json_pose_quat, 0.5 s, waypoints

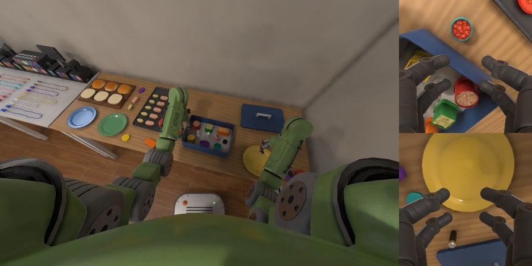R 377 -386 124, 0 0 -100, 44 90 0, 38, tips 19 -27 146, 18 27 146, -18 27 147, -18 -27 146. L 562 100 117, 4 1 -100, 93 36 4, 39, tips 18 28 146, 18 -28 146, -18 -28 146, -18 28 146. Base. Head 0 60. Camera 99 -1 820, 49 0 -87, 0 -100 0
{"right": {"position": [0.377, -0.386, 0.124], "rotation": [0.002, 0.226, 0.974, 0.000], "gripper": 0.038, "thumb": [0.019, -0.027, 0.146], "index": [0.018, 0.027, 0.146], "middle": [-0.018, 0.027, 0.147], "ring": [-0.018, -0.027, 0.146]}, "left": {"position": [0.562, 0.100, 0.117], "rotation": [0.013, 0.567, 0.824, 0.016], "gripper": 0.039, "thumb": [0.018, 0.028, 0.146], "index": [0.018, -0.028, 0.146], "middle": [-0.018, -0.028, 0.146], "ring": [-0.018, 0.028, 0.146]}, "base": [0.000, 0.000, 0.000], "head": [0.001, 1.052]}

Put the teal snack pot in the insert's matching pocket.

{"right": {"position": [0.377, -0.387, 0.124]}, "left": {"position": [0.549, 0.131, 0.109], "rotation": [0.000, 0.709, 0.705, 0.002], "gripper": 0.036, "thumb": [0.018, 0.027, 0.146], "index": [0.018, -0.027, 0.146], "middle": [-0.018, -0.027, 0.146], "ring": [-0.018, 0.027, 0.146]}}
